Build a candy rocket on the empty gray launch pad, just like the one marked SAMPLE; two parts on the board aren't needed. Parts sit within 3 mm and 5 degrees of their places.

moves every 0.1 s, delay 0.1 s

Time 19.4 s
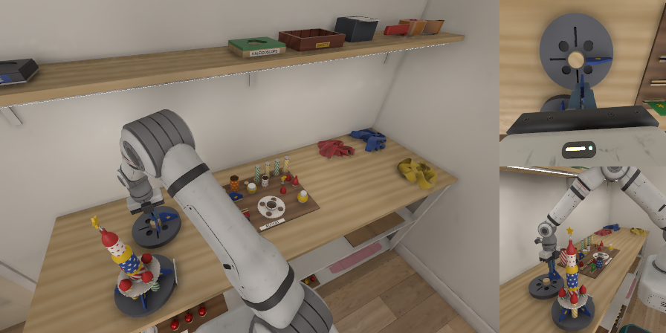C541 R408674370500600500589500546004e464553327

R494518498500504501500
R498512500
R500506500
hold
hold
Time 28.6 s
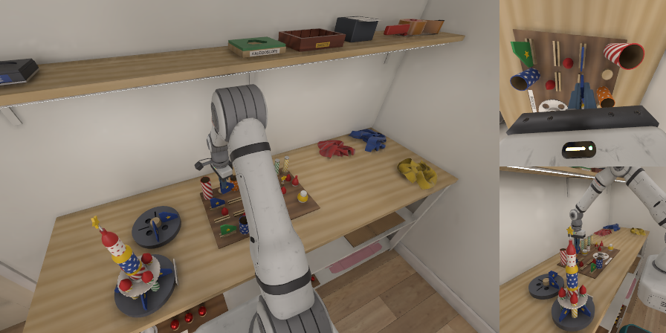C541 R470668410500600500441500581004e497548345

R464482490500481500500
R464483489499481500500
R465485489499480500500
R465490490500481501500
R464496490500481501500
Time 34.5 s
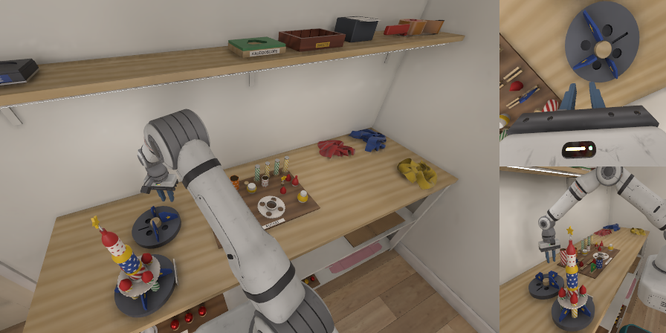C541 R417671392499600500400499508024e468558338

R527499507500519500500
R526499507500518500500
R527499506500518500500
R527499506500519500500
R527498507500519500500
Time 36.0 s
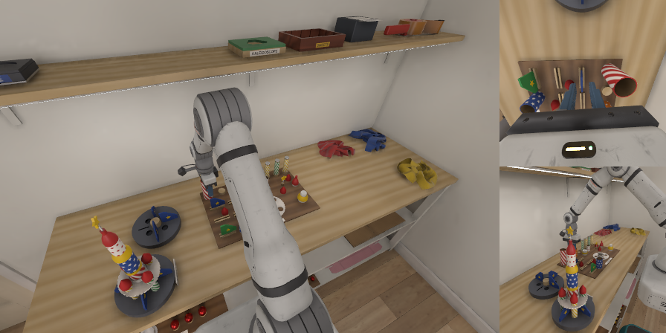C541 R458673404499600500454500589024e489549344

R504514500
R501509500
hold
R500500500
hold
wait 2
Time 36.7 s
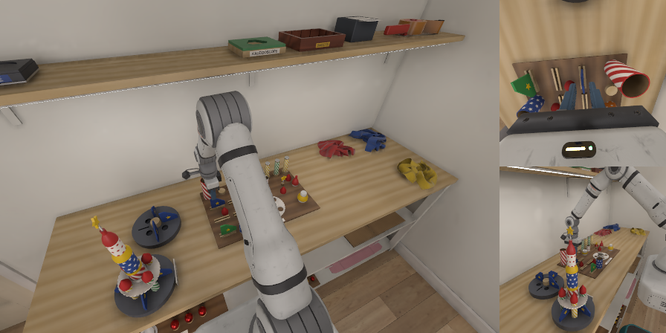C541 R460678404499600500458499591024e490552347

R500508500
R501516499
R501521499499501499500
R500521500
R500517500500500500500
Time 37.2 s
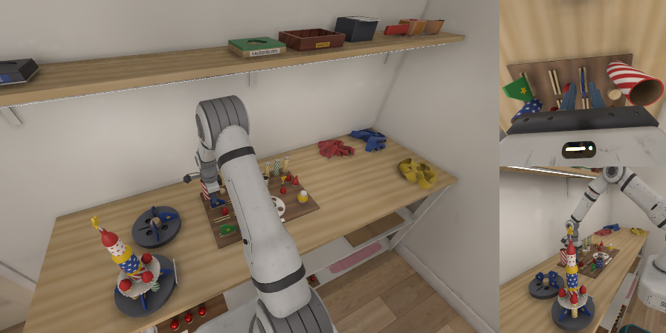C541 R460684404500600500459501591024e488555349

R500511500
hold
hold
R500499499500500500475
hold
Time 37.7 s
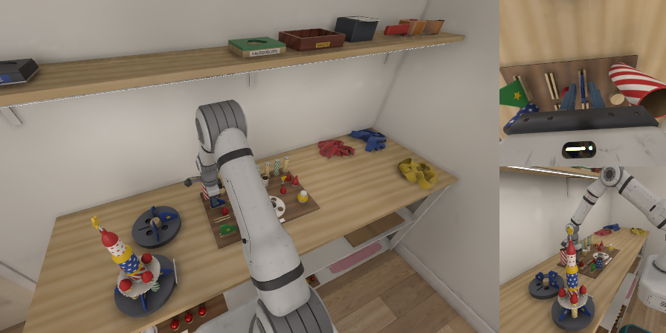C541 R460689404500600500459500591024e487558351

R500500500
hold
hold
hold
hold
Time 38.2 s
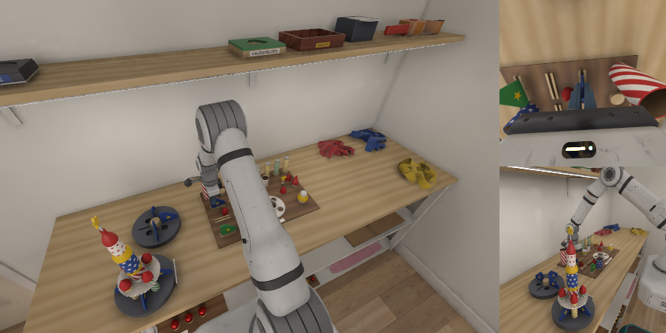C541 R460689404500600500459500591004e487558351

hold
R500491500500500500504
R500482500
R498477499500503500500
R495477497500506500500
R491480496500511500500
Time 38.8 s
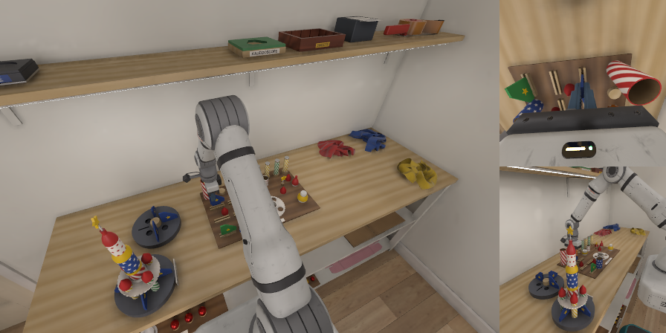C541 R459681404500600500461500592004e488555349

R488484495500516500500
R486489494500519500500
R485492494500519500500
R485494494500519500500
R485495494500519500500
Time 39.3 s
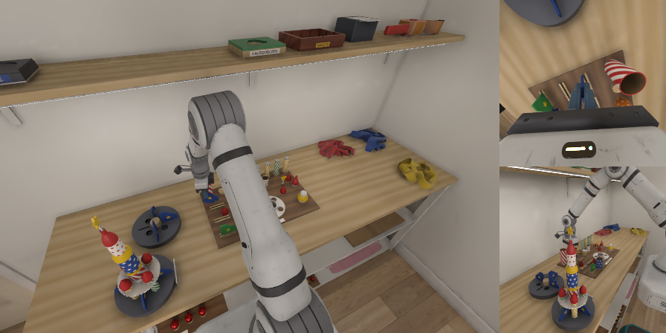C541 R452674400500600500491500600004e487551344

R486496494500520500500
R485496494500519500500
R485496494500519500500
R486497494500519500500
R486497494500519500500
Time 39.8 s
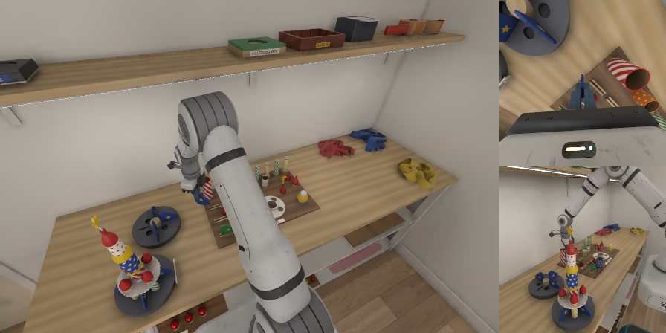C541 R445672397500600500527500596004e483550341

R485496494500520500500
R485496494500520500500
R485497494500519500500
R486497494500519500500
R485496493500519500500
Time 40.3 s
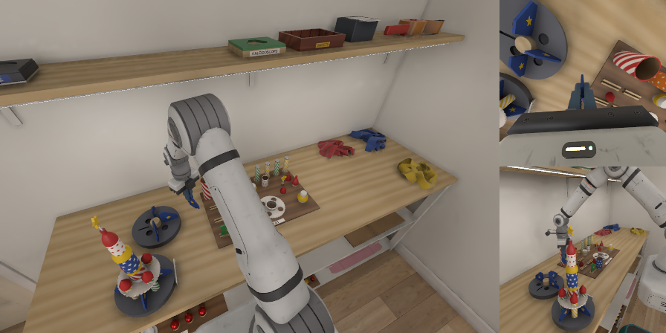C541 R437671394500600500560500580004e479550339

R485496493500519501500
R486496494500519501500
R486497494500520500500
R485497494500520500500
R485497494500519500500
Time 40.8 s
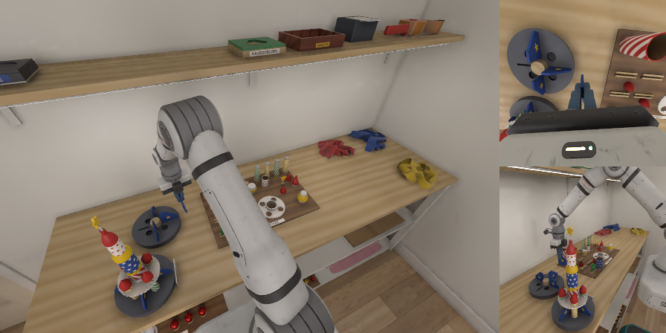C541 R429669390500600500584500554004e476551336

R486497494500519500500
R486497494500519500500
R485497494500519500500
R485497494500519500500
R486497494500519500500
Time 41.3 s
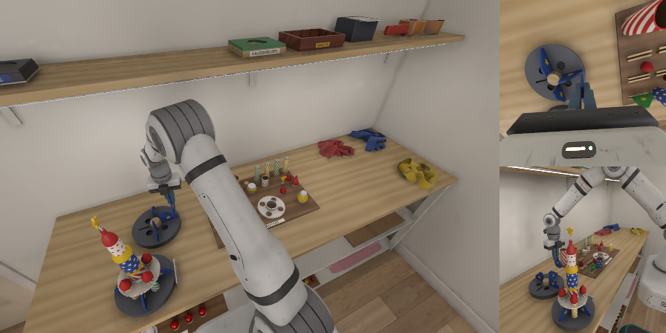C541 R421667387500600500598500521004e472551334

R486497494500519500500
R485498494500520500500
R485498494500520500500
R485498493500519501500
R485498493500519501500
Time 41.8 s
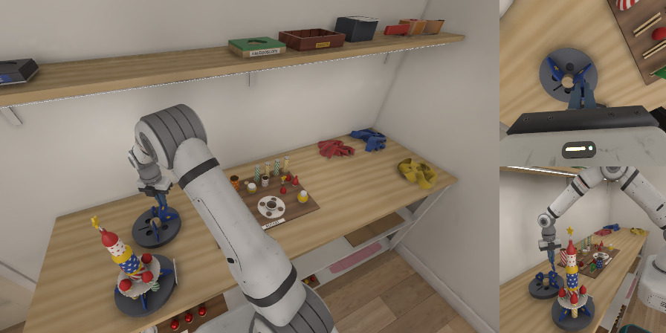C541 R413666383500600500599500484004e469553332

R486499494500519500500
R486499494500519500500
R485499494500519500500
R486499494500520500500
R486500494500520500500
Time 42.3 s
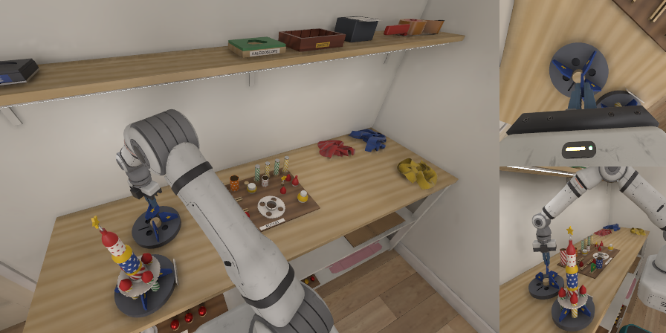C541 R405666380500600500587500451004e465555330

R485500494500519500500
R485499494500519500500
R485498494500519500500
R486499493500519500500
R486501494501518500500
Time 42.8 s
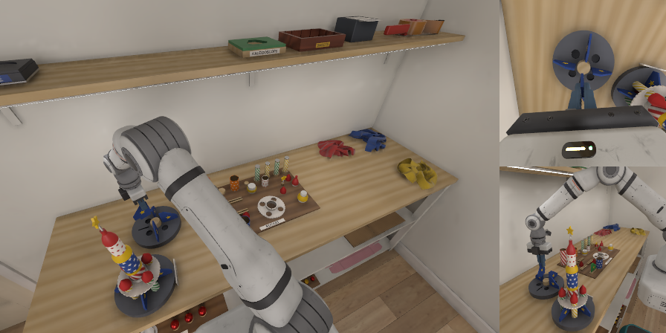C541 R397665376500600500564500423004e461557329

R488504495501517500500
R490513496500514500500
R492522497500510500500
R496530498500505500500
R499531499500502500500
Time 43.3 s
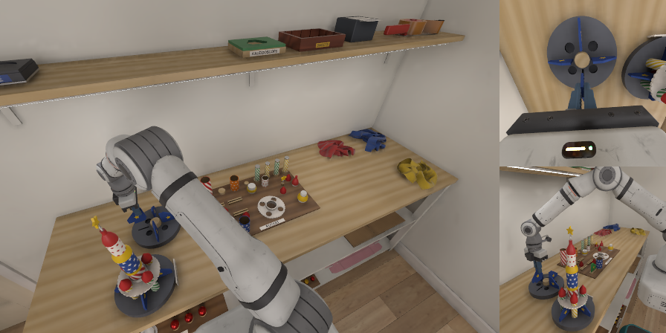C541 R392672374500600500542500409004e456562328

R500524500
R500514500
R500506500
hold
hold
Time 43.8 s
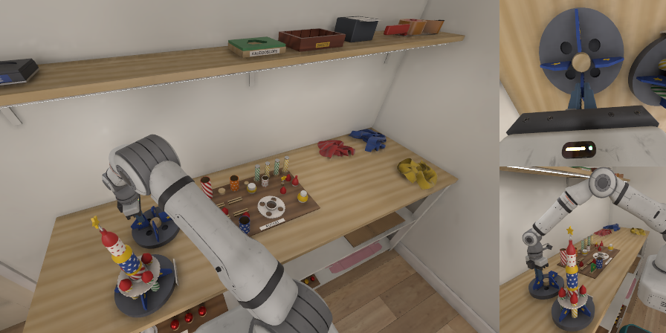C541 R392682374500600500542500409004e453568330

hold
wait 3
R500502499
R500506499
R500508499500500501500
R500508500
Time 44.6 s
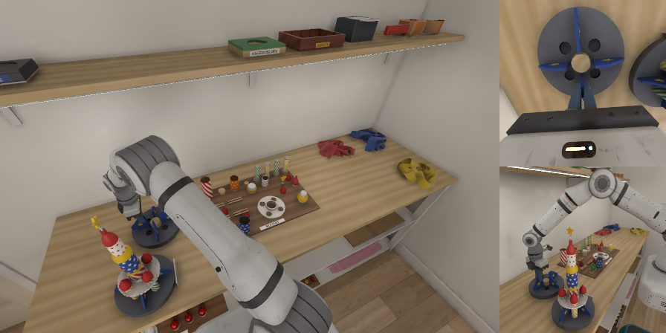C541 R392683374500600500542500409004e453569330

R501509500
R501510500
R501507500
hold
hold
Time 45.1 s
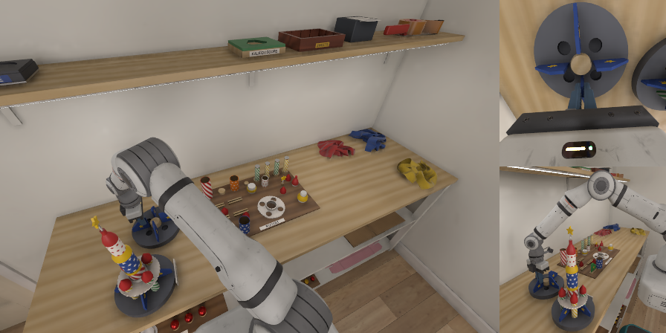C541 R392686374499600500542500409004e452571331

hold
hold
hold
hold
hold
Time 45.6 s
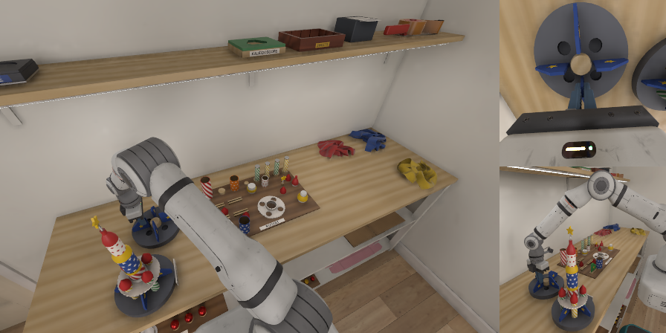C541 R392686374499600500542501409004e452570331

R500496499
R500489499
R500483500
R500484500
hold
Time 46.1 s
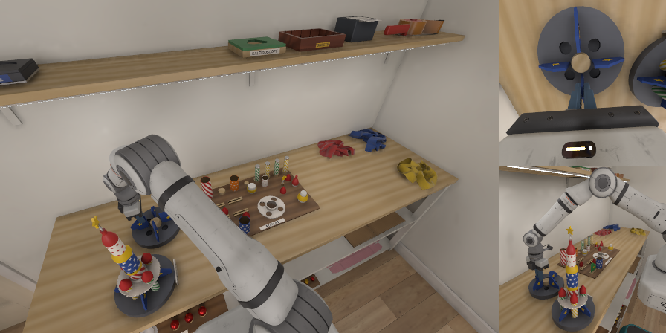C541 R392682374500600500542500409004e453568330

R500501500
R500503500
hold
hold
hold
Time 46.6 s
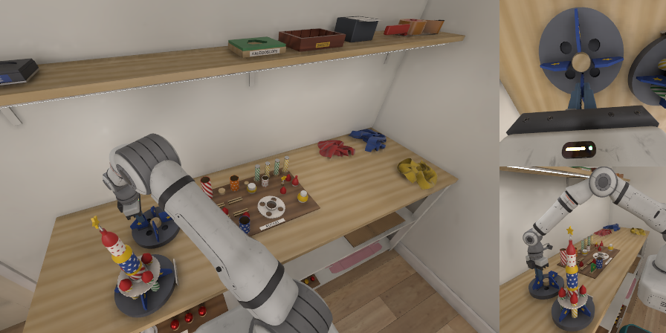C541 R392681374500600500542500409004e453568330

hold
hold
hold
R500503500
R500506500
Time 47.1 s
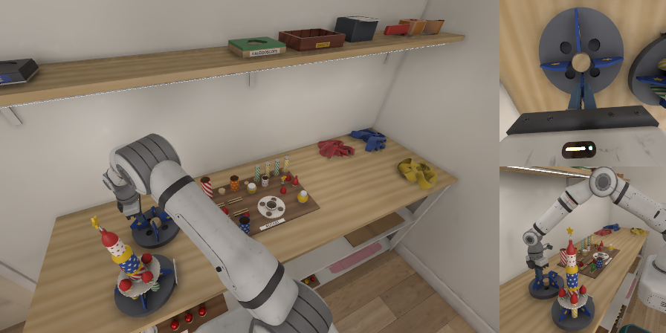C541 R392681374500600500542500409004e453568330

R500507500501500500500
R500507500
R501508499
R501509500
R500506500
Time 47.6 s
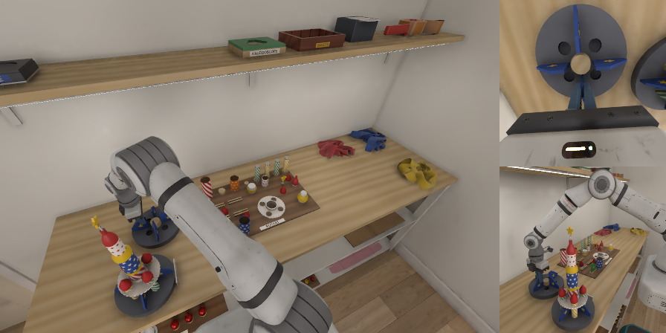C541 R392686374500600501542501409004e452569331

hold
hold
hold
hold
hold
R500501500500500500515
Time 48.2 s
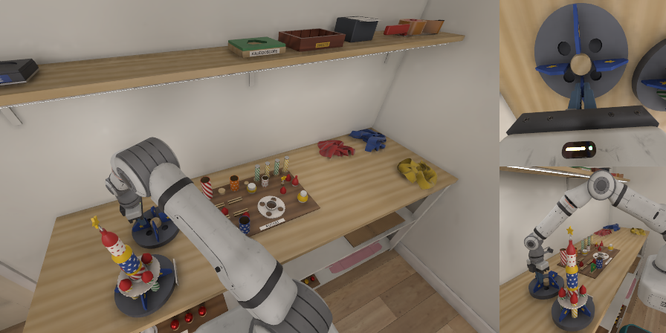C541 R392686374500600501542501409004e452570331

hold
hold
hold
hold
hold
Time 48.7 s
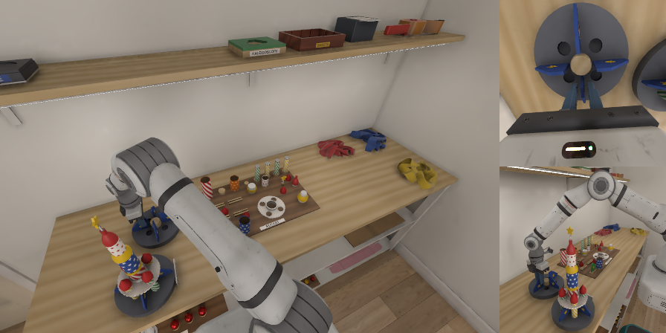C541 R392687374500600501542501409019e452570331

R500497500
R500489500
R500481500
R501474500
R504471502
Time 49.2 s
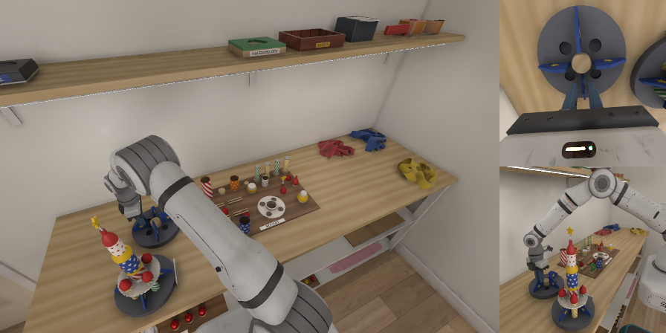C541 R392683374499600501542501409019e453568330

R511472509
R521477517500500499540
R531483525500500499540
R538488530499500500540
R541490533499500500535
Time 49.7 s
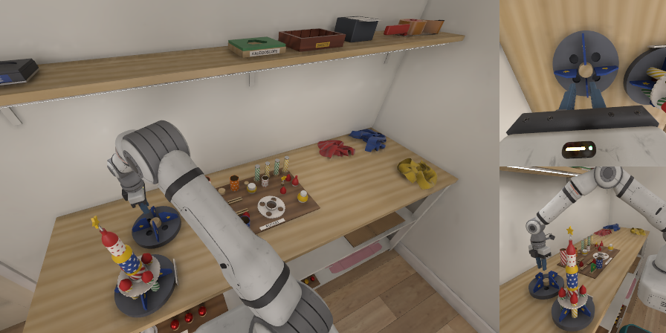C541 R400670381500600501542501409030e461560331

R541490534
R541491533
R542492533
R542491533
R541491533500499500500
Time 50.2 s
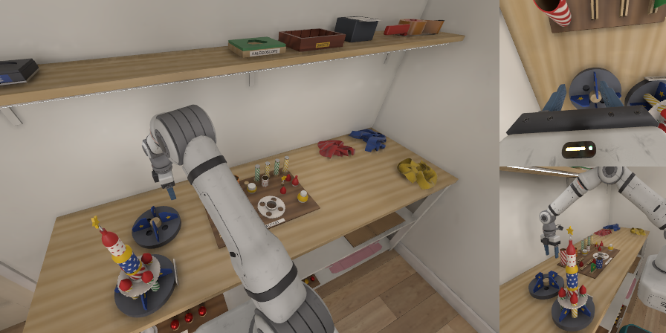C541 R422665399500600500542500409065e473556340

R541491533
R540492532
R536495529
R530500524
R521509517
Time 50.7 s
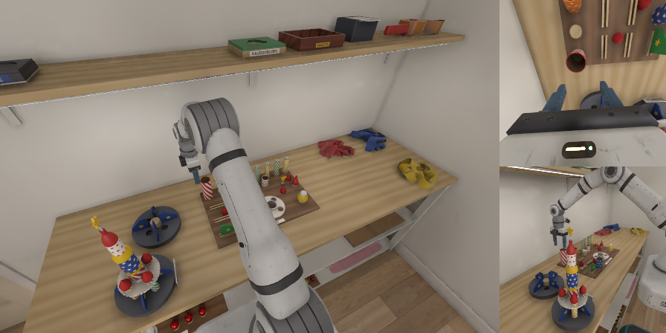C541 R443661417500600500543500410065e484556347

R513515510
R506515504
R501510501
hold
hold
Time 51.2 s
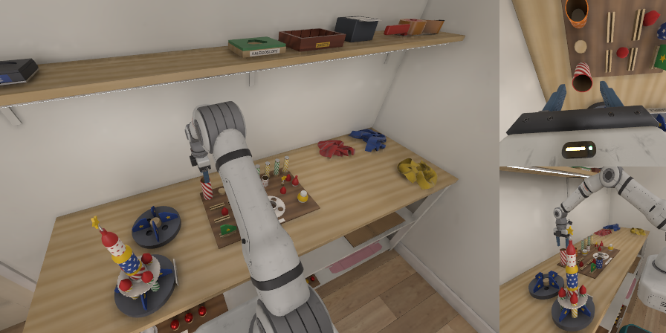C541 R449666422500600500543500410065e486560352

R500500500
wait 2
R500508500
R499516500
R499522500
R499522499
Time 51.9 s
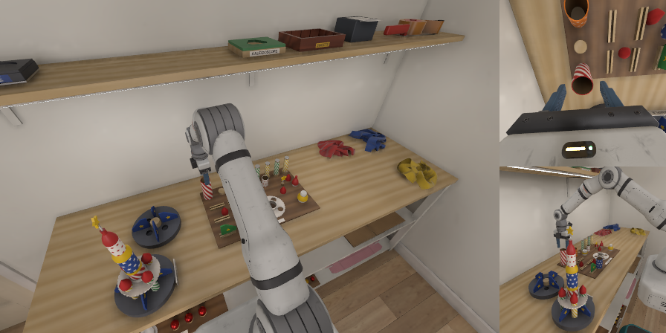C541 R449670422500600500543500409065e486562353

R500518499
R500511500
R500505500
hold
hold
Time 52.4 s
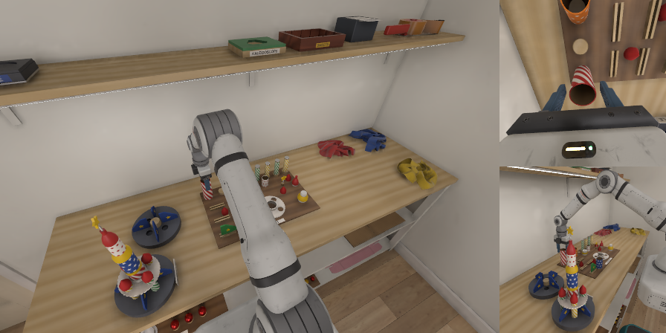C541 R449678422500600500543500409065e484566355

R500500500500500500476
hold
hold
hold
hold
hold
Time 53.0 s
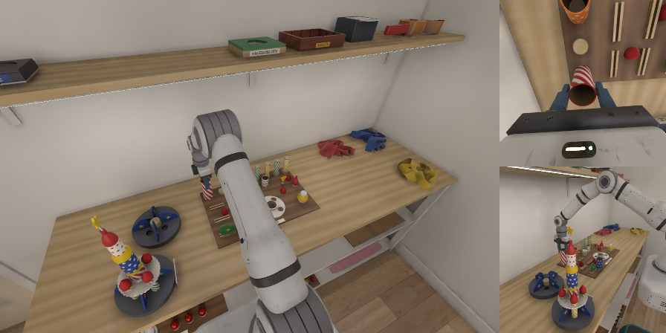C541 R449678422500600500543500409045e484566355

hold
hold
R500490499500500500494
R498479498
R492469493
R485465486
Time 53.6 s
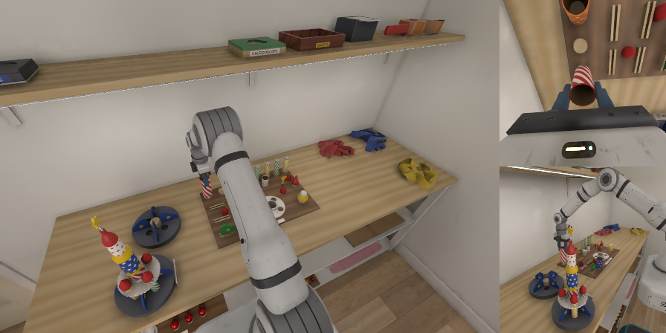C541 R448673421500600500542500409044e485563354

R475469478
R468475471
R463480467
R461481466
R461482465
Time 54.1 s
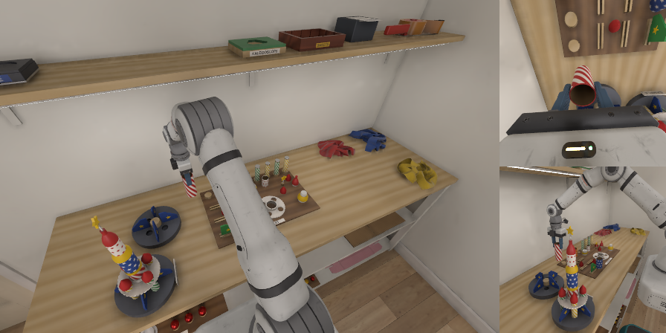C541 R433659407500600500542500409043e480554343

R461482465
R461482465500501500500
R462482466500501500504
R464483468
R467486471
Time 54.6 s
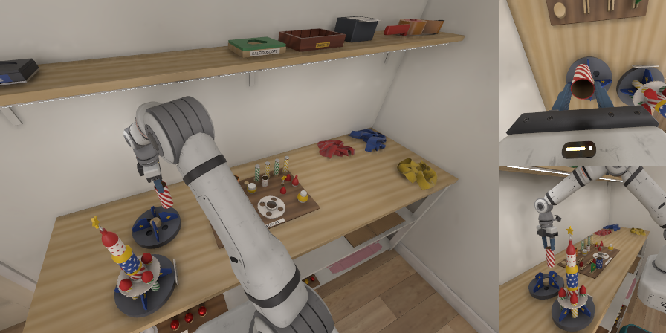C541 R412649388500600501542500409043e473549331

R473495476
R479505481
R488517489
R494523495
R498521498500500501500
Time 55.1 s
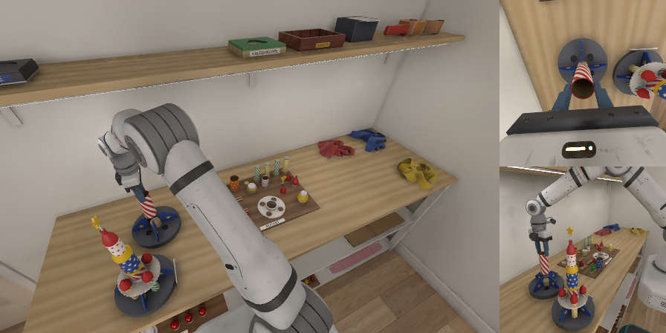C541 R401651378500600500542500409043e466550326

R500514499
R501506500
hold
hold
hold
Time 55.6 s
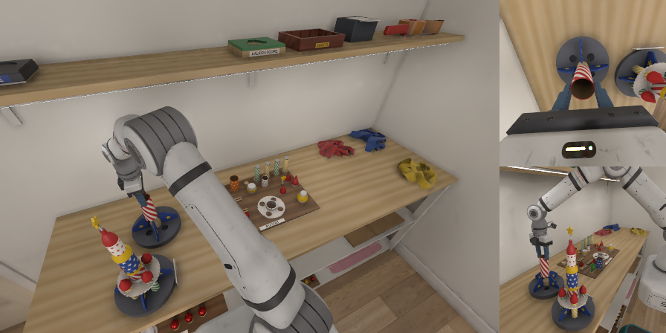C541 R401655378499600500542501409043e465552327

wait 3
R499507500
R499510500500500499500
R499513499
R498514499
R499515499
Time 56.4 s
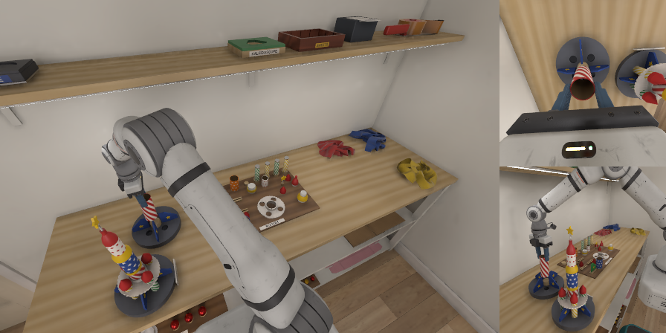C541 R401657378500600501542501409043e464553327

R499516500
R499521500
R499528499
R499524500
R501515499
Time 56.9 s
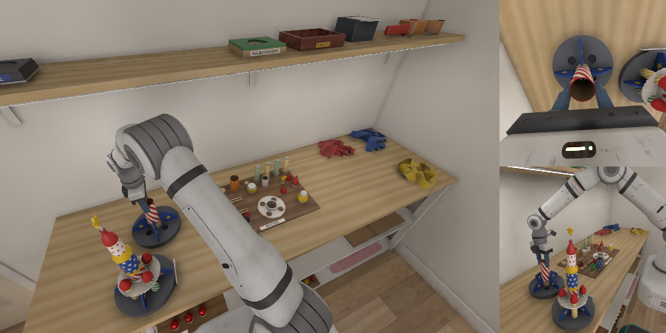C541 R401666378501600500542500409043e463556329

R501516499
R501522500
R501525501
R502521501
R501508500
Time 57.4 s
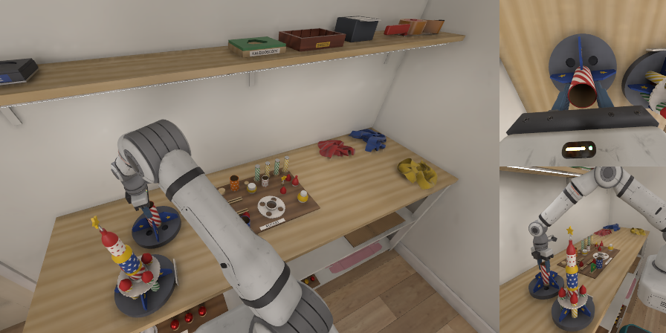C541 R401674378500600500542500409044e460560330

hold
hold
hold
R500500500500500500515
hold
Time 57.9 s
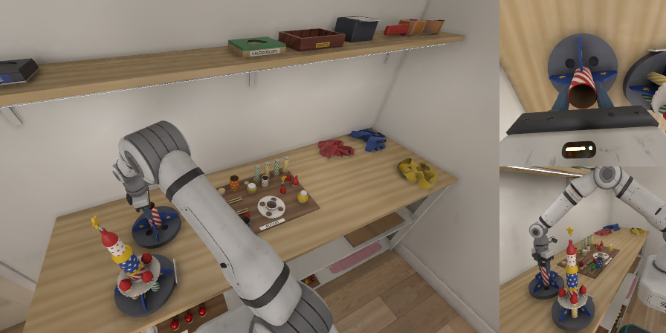C541 R401675378500600501542500409043e459561331

hold
hold
R500498500
R500490500
R500481500
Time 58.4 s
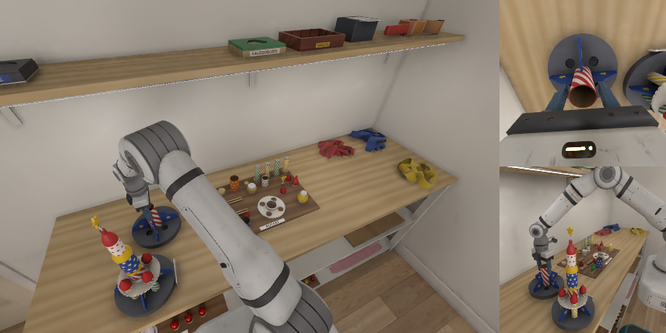C541 R401675378500600500542500409058e459561331

R501474500
R503472500
R511475502
R521483504500500500513
R536494507
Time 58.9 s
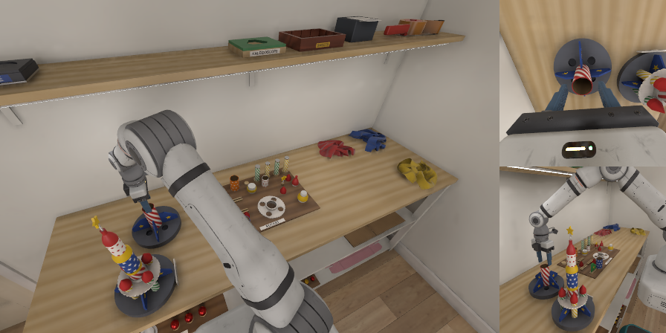C541 R404662379500600501542501409058e464554329

R547503510
R553508511
R554509511
R554509511
R555509511
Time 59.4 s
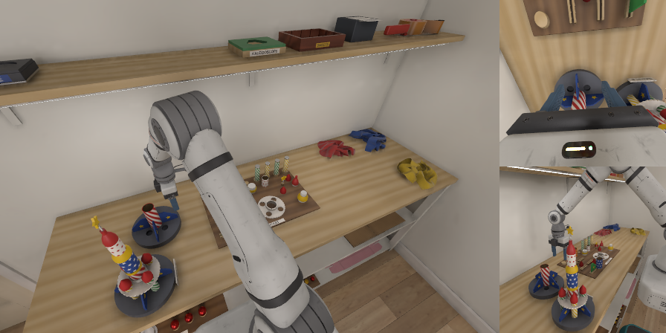C541 R430664385500600501542501409071e476546331

R555510511499500499500
R555509511
R554509511
R554509511
R554510511
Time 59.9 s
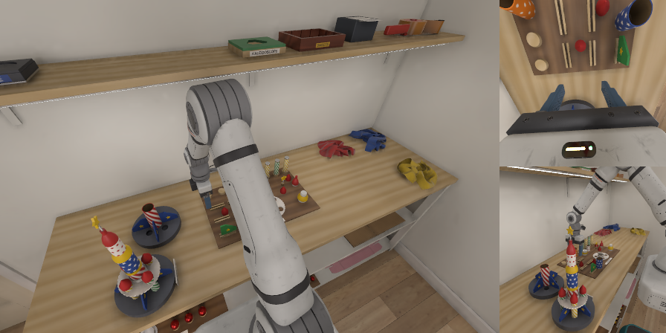C541 R459669391500600500542500409071e489543336

R555510511
R555509511
R554509511
R554509510500499500500
R554509511
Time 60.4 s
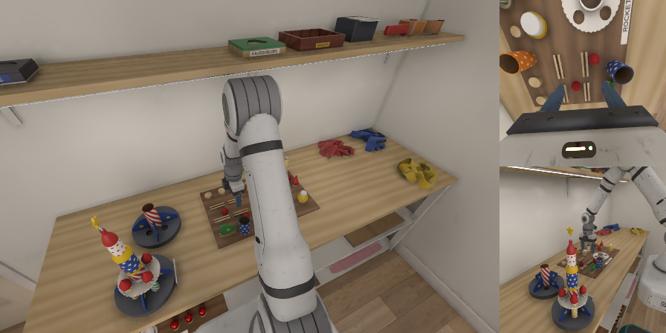C541 R488675398500600500542500409071e503543342

R555509511
R554510511
R552511511
R548513510
R537518507
